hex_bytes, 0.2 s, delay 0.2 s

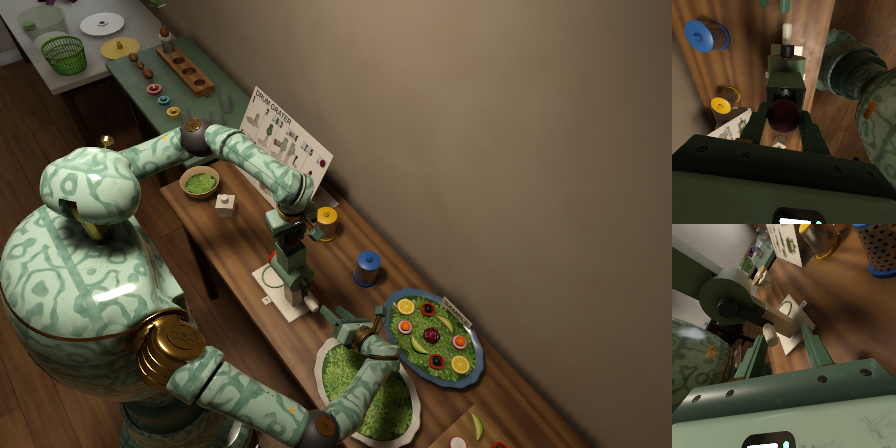R 50 1157 567, -58 33 74, 74 59 32, 50. L -63 945 657, -5 99 9, -88 0 -47, 43. Base. Camera 1275, 4 80 60, 100 -5 0

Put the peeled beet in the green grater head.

8008008008008008008CC7FD7FD826800800800792800800800
